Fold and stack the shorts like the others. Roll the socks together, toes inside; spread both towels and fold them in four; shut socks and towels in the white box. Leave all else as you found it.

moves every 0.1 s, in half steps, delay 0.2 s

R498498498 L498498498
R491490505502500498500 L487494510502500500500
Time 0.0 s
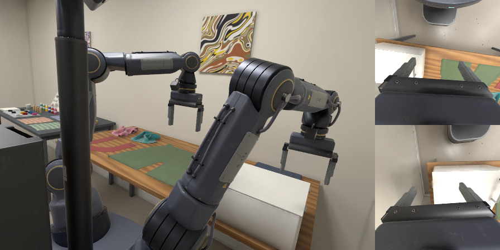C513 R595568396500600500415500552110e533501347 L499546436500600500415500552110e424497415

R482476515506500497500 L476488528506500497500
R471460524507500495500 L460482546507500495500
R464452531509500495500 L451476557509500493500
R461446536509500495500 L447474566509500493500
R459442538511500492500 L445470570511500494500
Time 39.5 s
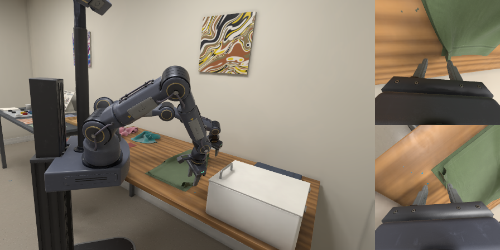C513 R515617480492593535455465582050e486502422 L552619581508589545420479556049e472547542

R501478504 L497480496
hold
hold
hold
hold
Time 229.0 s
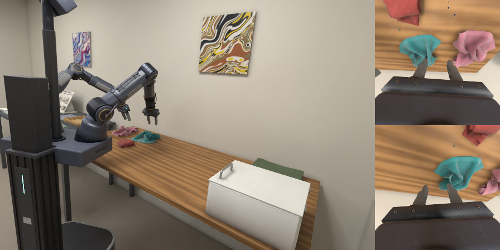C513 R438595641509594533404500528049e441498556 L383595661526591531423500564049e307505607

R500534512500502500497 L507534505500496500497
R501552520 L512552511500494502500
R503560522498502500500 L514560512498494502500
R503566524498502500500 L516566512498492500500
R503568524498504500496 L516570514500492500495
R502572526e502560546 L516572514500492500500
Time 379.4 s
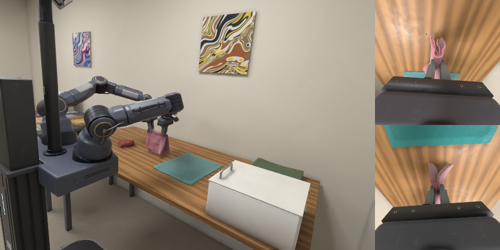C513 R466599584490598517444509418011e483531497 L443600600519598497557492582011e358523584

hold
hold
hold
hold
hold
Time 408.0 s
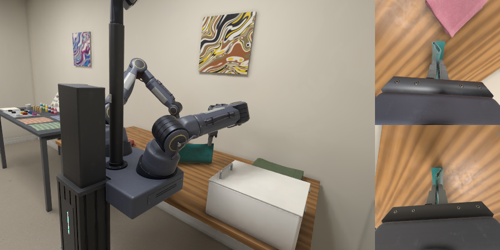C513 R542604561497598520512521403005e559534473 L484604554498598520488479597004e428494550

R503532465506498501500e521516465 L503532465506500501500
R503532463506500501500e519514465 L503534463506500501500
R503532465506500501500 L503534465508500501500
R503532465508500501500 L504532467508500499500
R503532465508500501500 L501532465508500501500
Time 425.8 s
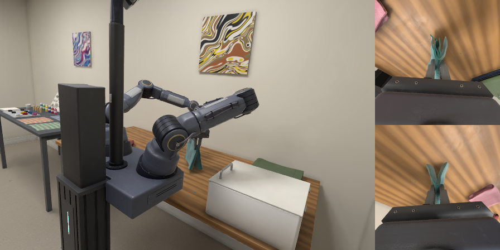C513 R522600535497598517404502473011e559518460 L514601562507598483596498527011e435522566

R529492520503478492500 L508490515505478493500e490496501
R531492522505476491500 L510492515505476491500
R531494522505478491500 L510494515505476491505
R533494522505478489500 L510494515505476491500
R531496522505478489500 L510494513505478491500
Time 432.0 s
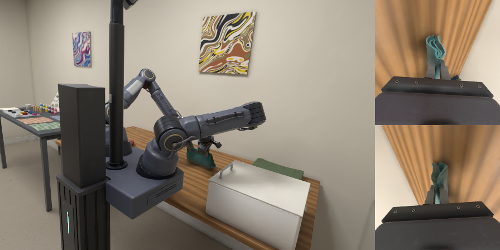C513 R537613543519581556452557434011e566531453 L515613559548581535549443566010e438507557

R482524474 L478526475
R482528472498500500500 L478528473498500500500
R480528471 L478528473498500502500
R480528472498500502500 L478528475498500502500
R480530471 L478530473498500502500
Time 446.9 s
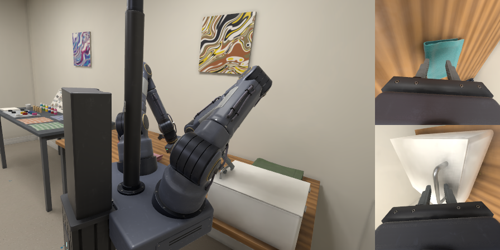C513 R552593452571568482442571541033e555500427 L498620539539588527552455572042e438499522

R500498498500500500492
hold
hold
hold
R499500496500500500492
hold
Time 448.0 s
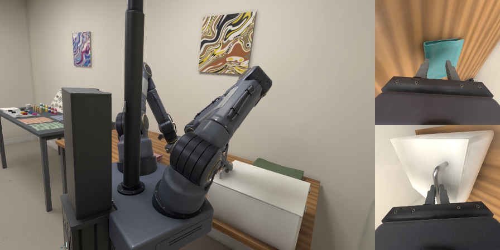C513 R552593452571568482442571540010e555500427 L498620539539588527552455572042e438499522

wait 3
R500496498
R500494498502500500500
R500492498
R500490498502502502500
R500488498
R502488498502500502500
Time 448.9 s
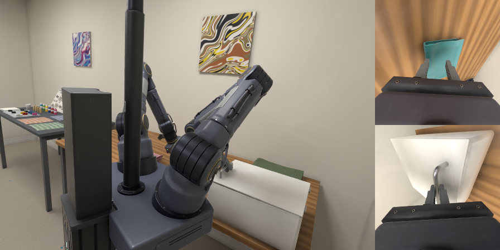C513 R552592452570569482441570541010e556499425 L498620539539588527552455572042e438499522

R502486498
R502486498502500502500
hold
R500496498
hold
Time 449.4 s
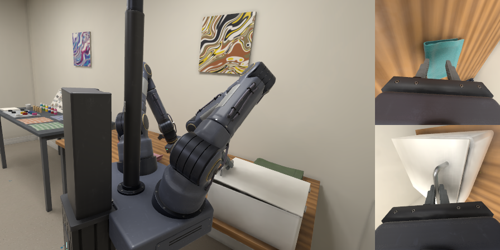C513 R552589452569571483440569541010e556497422 L498619539539588527552455572042e438499522

hold
R501484496502502502505
R503470495505502503500
R505460493507500505500
R507456493507500507500
R511450490507500507500e507472436
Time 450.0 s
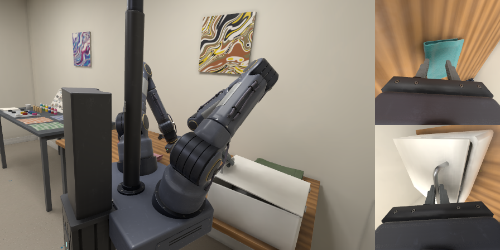C513 R553585452567573485438566543010e556493417 L498620539539588527553455572042e438499522

R513448490507500507500
R514446488509500509500
R518442485511500509500
R522440483511500509500
R524440483511500509500
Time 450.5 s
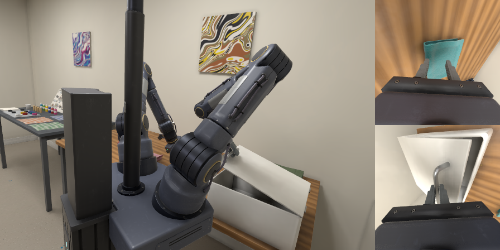C513 R557571449561579491433557547010e557485398 L498620539539588527552455572042e438499522

R526442480512500511500
R527444478512500511500
R529444478509500509500
R531446476509502509500
R531450476509502509500
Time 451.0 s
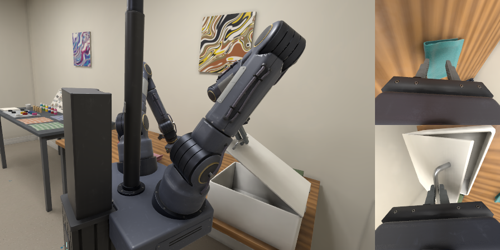C513 R564557445553585500427546551010e548477374 L498620539539588527553455572042e438499522

R533452475511500509500
R531456476511500507500
R531458476509502507500
R529464476509502507500
R527466478509502507500
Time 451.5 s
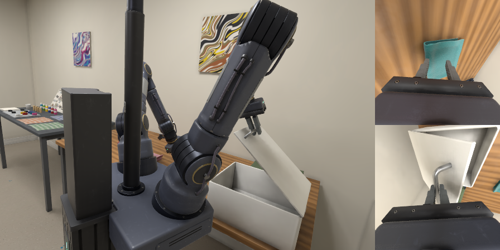C513 R572545439546589508423535554010e534473359 L498619539539588527553455572042e438499522

R524472481507502505500
R520476483505502505500
R511486488
R503492494
hold
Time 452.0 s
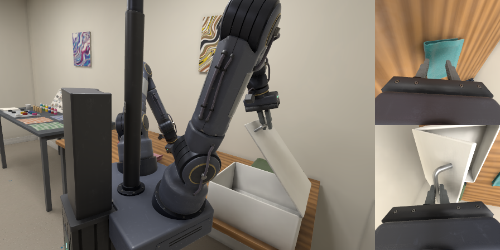C513 R578539435541590512421528555010e526472355 L498619539539588527553455572042e438499522

hold
R507490493502500502500
R516482486505500503500
R524476481507502505500
R527474478507502507500
R533474473509502507500
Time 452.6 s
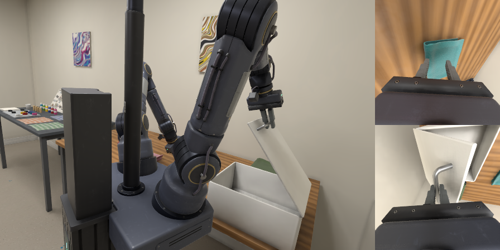C513 R580538433539591514421525555010e523472355 L498619539539588527553455572042e438499522

R536472471509502507500
R538472470509502507500
R540474468509500509500
R544472466511500509500
R546474465511502509500
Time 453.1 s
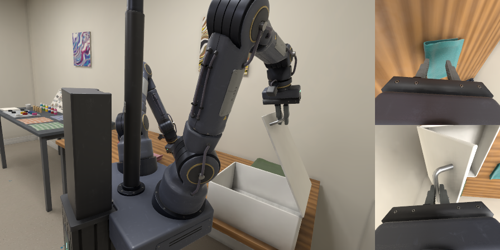C513 R590532426532592521419515557010e520472354 L498619539539588527553455572042e438499522

R546476465511502509500
R546476465509502509500
R546480465509502509500
R546484465511502509500
R544488468511502509500
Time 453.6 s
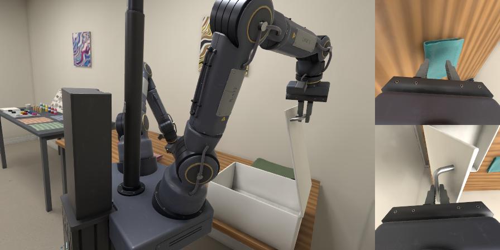C513 R602526417524592530418503557010e524472355 L498619539539588527553455572042e438499522

R542488468509502507500
R538492470507502507500
R534492471507502507500
R531494476507502505500
R525494478506502503500
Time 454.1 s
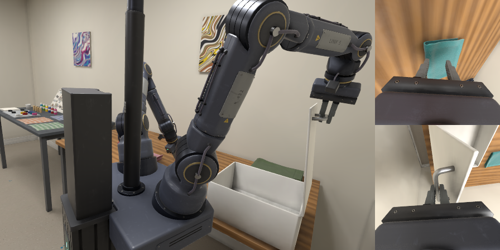C513 R613525410517591538418492557010e532474356 L498619539539588527553455572042e438499522

R512494486
hold
hold
R498494498500502500500
R500494498
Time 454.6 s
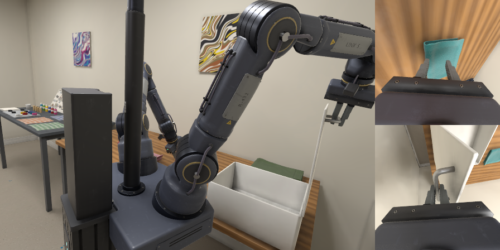C513 R618525406515590541419488557010e535474357 L498619539539588527553455572042e438499522

R507494493502502502500
R514494486505502503500
R518496481505502503500
R518496483505502503500
R509496489
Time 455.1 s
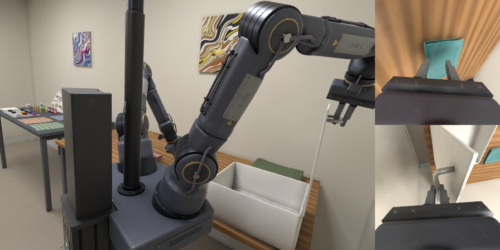C513 R620526405513590542419485557010e538476357 L498619539539588527553455572042e438499522

hold
hold
hold
R500500500500502500511
hold
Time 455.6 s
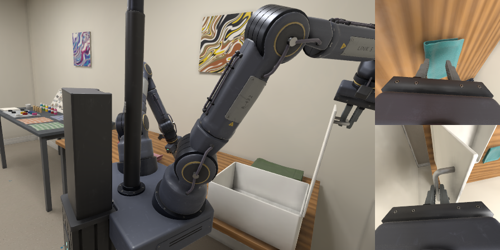C513 R622526403512589543419483557010e539476357 L498619539539588527553455572042e438499522

hold
R497496496
R505504493500500502500
R514506488503500504500
R520506483505500505500e531516492
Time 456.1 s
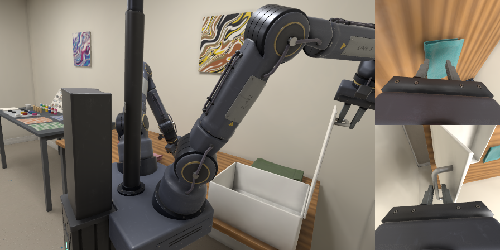C513 R622526403513589543420484557021e540476357 L498619539539588527553455572042e438499522

R522506481505500507500e533518491
R523504479503500506500
R522504483503500506500
R513504490503500504500
hold
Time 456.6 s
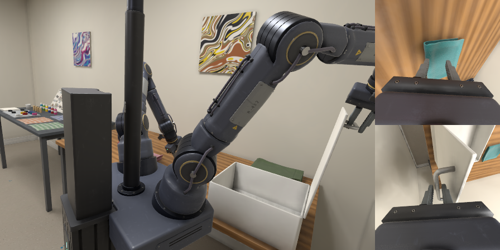C513 R628528399508588546420478556021e548480355 L498619539539588527553455572042e438499522

R498498498
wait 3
R496498499
R496498501
hold
hold
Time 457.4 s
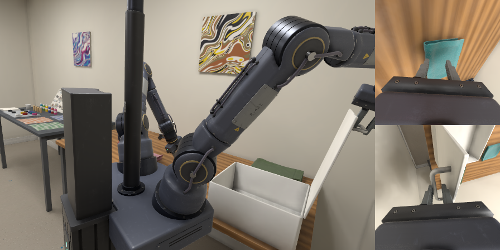C513 R630528398507588547421476556021e549481355 L498619539539588527553455572042e438499522

hold
R503498494502500502500
R509500489
R514504486503500504500
R514506488503500504500
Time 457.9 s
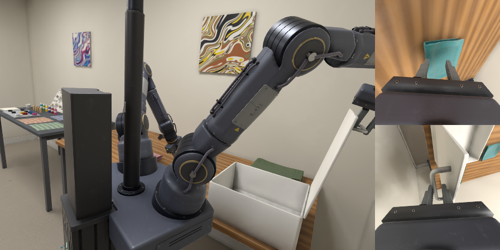C513 R631528398506588548421475556021e550482355 L498619539539588527553455572042e438499522

R514506488503500504500
R512504488503500504500
R509502491
hold
R501500496
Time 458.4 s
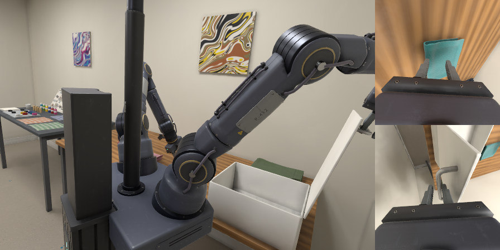C513 R634530395503587550422471555022e555485355 L498619539539588527552455572042e438499522

hold
R500500498
R496498501
R490494503498502498503
R491482495497502496500
R492470487497500496500
R493458479497500496500
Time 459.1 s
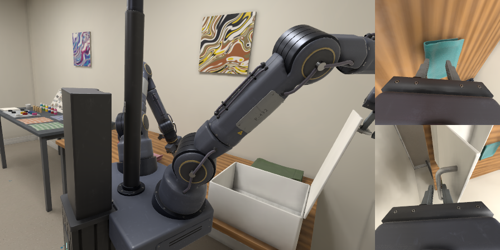C513 R633529396504587549422472556021e553484355 L498619539539588527553455572042e438499522

R495454477497500496500
R494452475497500496500
R494452475497500496500
R495458477
R495466480500500498500
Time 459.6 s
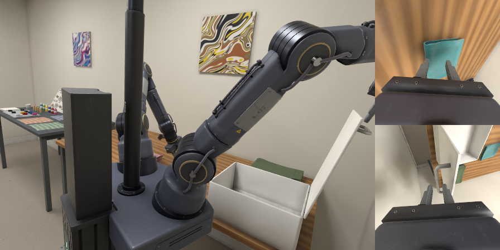C513 R632518390507588547421476556025e552483355 L498619539539588527553455572042e438499522

R496480488500500498500
hold
hold
hold
R485488510500496498503
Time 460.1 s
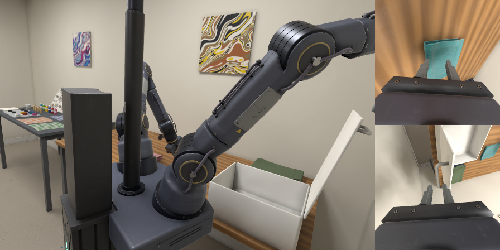C513 R632513387508588546421477557025e552483355 L498619539539588527553455572042e438499522

R473478522500492498500
R464470529499490496500
R462472532497490496505
R460476534497488496500
R459484538500488498500
R455494541499488496500
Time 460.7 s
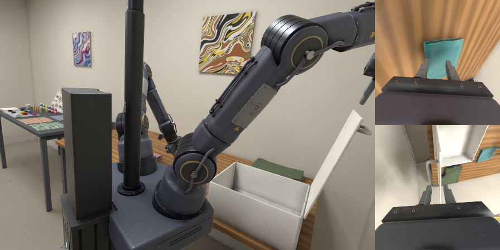C513 R625507394507589546416480551030e547479357 L498619539539588527553455572042e438499522

R451500543499486496500
R448504546499484496500
R446510550499484496504
R443514552499484494500
R441518555499484494506
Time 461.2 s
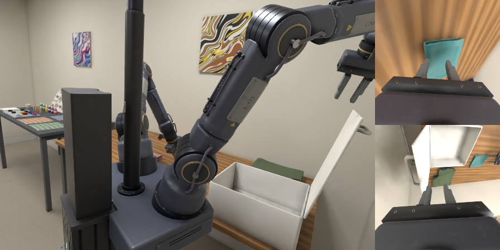C513 R613507405504589546410483540030e538475357 L498619539539588527553455572042e438499522

R441520555499484496500
R443522556499484496500
R443522556499482494500
R444526558499482494503
R444530558499482494500
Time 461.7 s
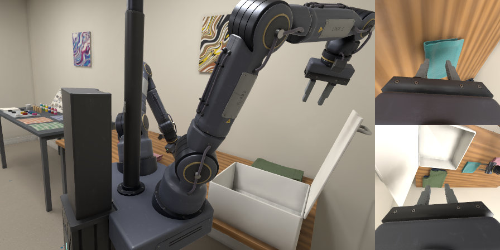C513 R599512420502589545404488527036e530473356 L498619539539588527553455572042e438499522

R444532558497482494500
R444536560497480494500
R444542562499480494504
R444546562499480494500
R442550565499480494500
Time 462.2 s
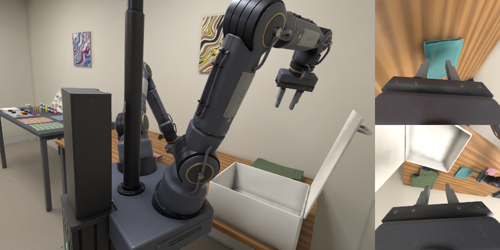C513 R584521437499590543401494510043e530473357 L498619539539588527552455572042e438499522

R444552564499480494500
R446554562499480494503
R446556562499480494500
R446558564499480494500e557514532
R448558564499480494500
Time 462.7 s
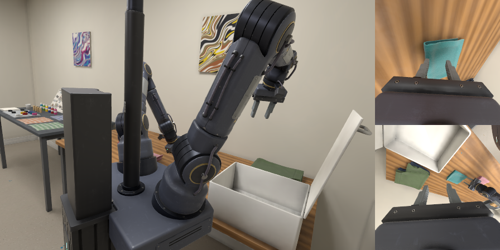C513 R570535454496591541400499492046e538474361 L498619539539588527553455572042e438499522

R448560564499480494504 L500498498500500500503
R448560564499480494500 L500498500498500502500
R450560561499480494500 L500498500497500505505
R452560561499480494500 L502498500495500507500
R454560559499480494504 L502498502495498509503
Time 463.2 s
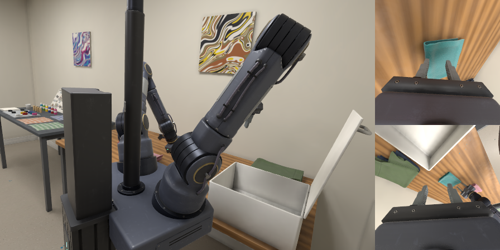C513 R557551471494592539403504474050e552479375 L498619539539589526553456572047e440497522

R456558559499480494500 L502498502495498511500
R458558558499480494500 L502498502493498511504
R457556556499482494500 L504500501491498511500
R457556556499482494503 L505498503493498511504
R459556556499482494500 L504498501493500511500
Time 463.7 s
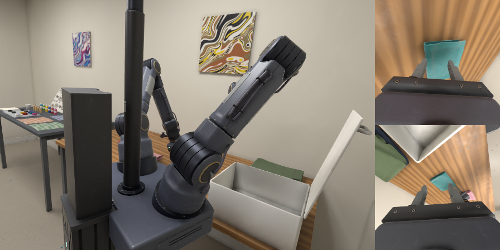C513 R546567488492593536410508457054e559486395 L499619540531593521555465575054e457492515

R461558554499482494500 L503496504493500511503e607492445
R463560554499482494500 L505496503494498513500
R467558551499484494503 L505494505495498511503
R470556547501484494500 L503496504495498511500
R468556545501484494500 L500496502495498511500
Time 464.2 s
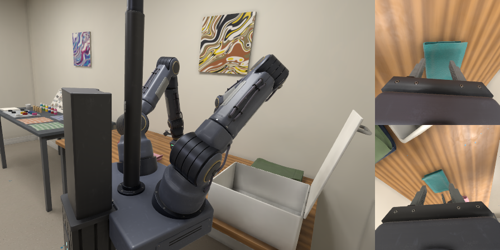C513 R536583503491594533419512443060e559496416 L501619541521597516558475578064e481490503

R472556542499484496500 L502496500495500509500
R477554538499484496503 L500498500497500506500
R481556535499486496500
R482552533499486496500e494550545 L500498498500500502503
R484552529499488496500e496550541
